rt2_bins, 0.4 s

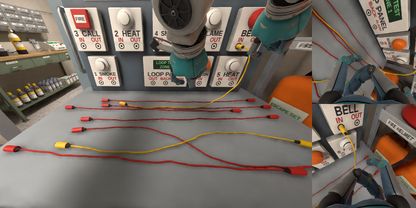R 501 -314 221, 58 -55 -60, -81 -34 -47, 0, tips 0 23 79, 17 0 124, 0 -5 96, -17 0 123. L 477 -98 139, 63 -28 -73, 78 20 60, 0, tips 0 -23 80, 16 0 124, 0 6 96, -17 0 123. Base. Head 0 32. Camera 166 0 244, 85 0 -53, 0 -100 0

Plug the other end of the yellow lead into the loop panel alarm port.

0 128 128 128 128 128 128 255 128 128 129 128 128 128 128 128 128 128 128 128 135 155 119 142 135 174 255 128 128 128 128 128 128 128 128 128 128 128 128 128 128 128 128 128
